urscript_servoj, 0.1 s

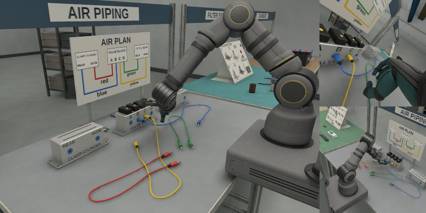R joints -1 40 34 110 98 -77 -26, 482 66 73, 23 -20 -95, 34 -90 27, 11, tips 15 23 91, 15 56 91, 5 36 62. Torso joints 589. Base. Camera -39 773 450, 57 -74 -35, -79 -61 1
servoj([-0.0141, 0.6995, 0.5908, 1.9237, 1.7156, -1.3358, -0.4578])
rq_move(222)
set_thumb([0.015, 0.023, 0.091])
set_index([0.015, 0.056, 0.091])
set_middle([0.005, 0.036, 0.062])
set_torso([0.589])
set_base([0.000, 0.000, 0.0000])

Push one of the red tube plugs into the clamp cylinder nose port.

servoj([-0.0375, 0.6119, 0.6471, 2.1118, 1.6903, -1.3262, -0.6925])
set_index([0.014, 0.056, 0.091])
set_middle([0.006, 0.036, 0.062])
set_base([0.000, 0.000, -0.0003])
